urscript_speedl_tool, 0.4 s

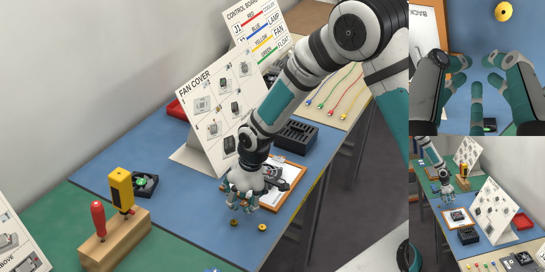R 95 870 878, -9 99 12, -98 -7 -17, 32, tips 0 -24 146, 23 -7 147, 15 20 146, -14 19 147, -23 -7 147. Base. Camera 922, 0 59 80, 100 1 0

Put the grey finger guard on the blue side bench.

speedl(in_tool([-0.204, -0.144, -0.024, 0.00, -0.04, 1.38]), a=5)
rq_move(203)
set_thumb([0.000, 0.000, 0.000])
set_index([0.000, 0.000, 0.000])
set_middle([0.000, 0.000, 0.000])
set_ring([0.000, 0.000, 0.000])
set_little([0.000, 0.000, 0.000])
set_base([0.000, 0.000, 0.000])
